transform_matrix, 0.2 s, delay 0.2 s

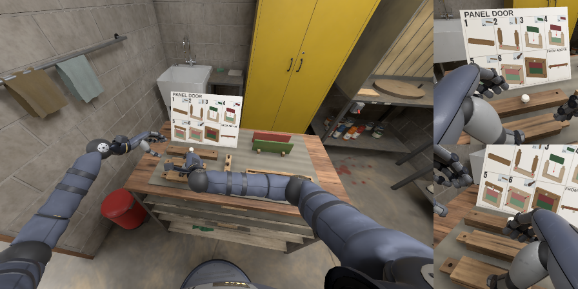R 533 111 132, 30 50 -82, 95 -25 19, 68, tips 15 6 125, 21 88 126, 4 88 125, -12 89 122, -27 91 109. L 603 205 191, 4 -66 -75, -96 17 -20, 68, tips 15 -6 125, 21 -88 126, 4 -89 125, -12 -89 122, -26 -87 110. Base. Head -5 46. Camera 131 -7 676, 69 -6 -72, -9 -100 0
right matrix: 0.109 0.948 0.299 0.533 0.831 -0.251 0.496 0.111 0.545 0.194 -0.815 0.132; gripper: 0.068; thumb: 0.015 0.006 0.125; index: 0.021 0.088 0.126; middle: 0.004 0.088 0.125; ring: -0.012 0.089 0.122; little: -0.027 0.091 0.109
left matrix: -0.262 -0.964 0.044 0.603 -0.734 0.170 -0.657 0.205 0.626 -0.205 -0.752 0.191; gripper: 0.068; thumb: 0.015 -0.006 0.125; index: 0.021 -0.088 0.126; middle: 0.004 -0.089 0.125; ring: -0.012 -0.089 0.122; little: -0.026 -0.087 0.110
base: 0.000 0.000 0.000
head: -0.086 0.802

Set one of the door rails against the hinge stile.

right matrix: 0.108 0.948 0.298 0.533 0.831 -0.251 0.497 0.111 0.546 0.194 -0.815 0.132; thumb: 0.015 0.005 0.125
left matrix: -0.320 -0.947 0.002 0.612 -0.770 0.259 -0.584 0.201 0.553 -0.188 -0.812 0.163; thumb: 0.015 -0.005 0.125; ring: -0.012 -0.090 0.122; little: -0.027 -0.090 0.109
head: -0.085 0.803
